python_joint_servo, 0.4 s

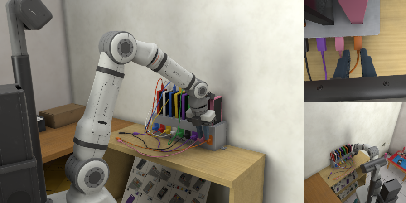R joints -6 14 110 10 40 -24, 581 80 73, 27 14 -95, 40 -92 -2, 18. Torso joints 316. Camera -184 -921 532, 45 86 -24, 88 -47 -4
arm.servo_j([-0.107, 0.253, 1.917, 0.167, 0.695, -0.411])
arm.gripper.move(0.018)
torso.move(0.316)

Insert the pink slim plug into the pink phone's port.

arm.servo_j([-0.060, 0.050, 2.165, 0.472, 0.681, -0.934])
